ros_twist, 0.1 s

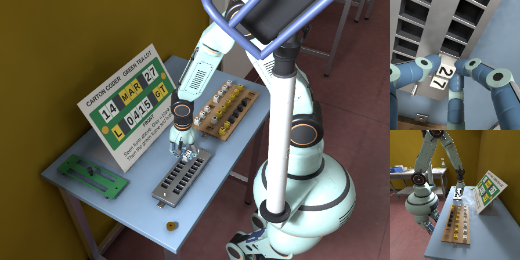R 302 189 40, 2 0 -100, 99 10 2, 11, tips 0 -26 146, 8 2 147, -4 4 147. Base. Camera -329 809 1049, 48 -52 -71, -74 -68 0

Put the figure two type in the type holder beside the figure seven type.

twist: {linear: {x: 0.000, y: 0.000, z: 0.000}, angular: {x: 0.00, y: 0.00, z: 0.00}}
gripper: {position: 0.006}
thumb: {thumb_x: 0.000, thumb_y: -0.145, thumb_z: 0.046}
index: {index_x: 0.109, index_y: 0.113, index_z: 0.059}
middle: {middle_x: -0.093, middle_y: 0.092, middle_z: 0.051}
cmd_vel: {linear: {x: 0.000, y: 0.000}, angular: {z: 0.00}}
